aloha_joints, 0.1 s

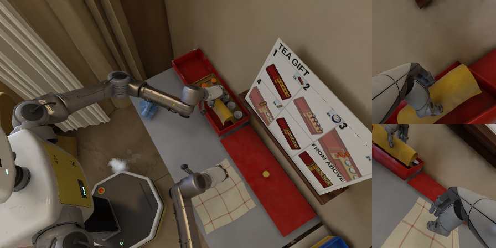R joints 45 58 -66 125 26 -75 80, 595 -205 108, 0 0 -100, 100 1 0, 20, tips 16 33 134, 25 69 136, 6 69 135, -12 69 131. L joints 55 29 -58 80 20 -65 65, 808 100 116, 17 0 -99, -99 0 -17, 40, tips 13 -17 135, 24 -73 136, 6 -74 136, -11 -72 132. Torso joints 760. Base. Camera 448 -347 1169, 14 37 -92, 88 -48 -6
[0.959, 0.498, -1.010, 1.396, 0.340, -1.131, 1.132, 0.39, 0.013, -0.017, 0.135, 0.024, -0.073, 0.136, 0.006, -0.074, 0.136, -0.011, -0.072, 0.132, 0.787, 1.013, -1.159, 2.176, 0.456, -1.317, 1.398, 0.19, 0.016, 0.033, 0.134, 0.025, 0.069, 0.136, 0.006, 0.069, 0.135, -0.012, 0.069, 0.131, 0.760, 0.000, 0.000, 0.000]

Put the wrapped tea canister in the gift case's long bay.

[0.954, 0.492, -1.012, 1.387, 0.333, -1.122, 1.134, 0.24, 0.015, -0.041, 0.130, 0.023, -0.062, 0.133, 0.006, -0.068, 0.134, -0.011, -0.067, 0.131, 0.787, 1.013, -1.159, 2.176, 0.456, -1.317, 1.398, 0.19, 0.016, 0.032, 0.134, 0.025, 0.069, 0.135, 0.007, 0.069, 0.136, -0.011, 0.068, 0.132, 0.760, 0.000, 0.000, 0.000]
